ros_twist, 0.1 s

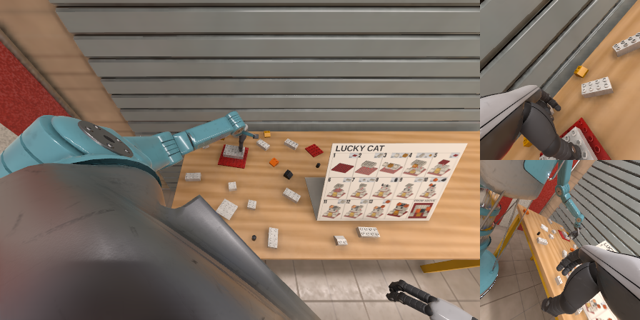R 341 -231 151, 3 17 -98, 17 97 18, 60, tips 15 10 125, 21 84 126, 4 85 125. L 528 462 41, -1 -3 -100, -82 -57 3, 51, tips 14 0 124, 15 -89 126, 6 -44 74. Base. Head 45 52. Camera 98 50 661, 44 44 -79, 71 -71 0

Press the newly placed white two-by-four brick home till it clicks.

right_twist: {linear: {x: 0.000, y: 0.000, z: 0.000}, angular: {x: 0.00, y: 0.00, z: 0.00}}
right_gripper: {position: 0.060}
right_thumb: {thumb_x: 0.000, thumb_y: 0.000, thumb_z: 0.000}
right_index: {index_x: 0.000, index_y: 0.000, index_z: 0.000}
right_middle: {middle_x: 0.000, middle_y: 0.000, middle_z: 0.000}
left_twist: {linear: {x: 0.000, y: -0.004, z: 0.002}, angular: {x: 0.00, y: 0.00, z: 0.00}}
left_gripper: {position: 0.036}
left_thumb: {thumb_x: 0.000, thumb_y: 0.000, thumb_z: 0.000}
left_index: {index_x: 0.000, index_y: 0.000, index_z: 0.000}
left_middle: {middle_x: 0.000, middle_y: 0.000, middle_z: 0.000}
cmd_vel: {linear: {x: 0.000, y: 0.000}, angular: {z: 0.00}}
head: {pan: 0.00, tilt: 0.00}
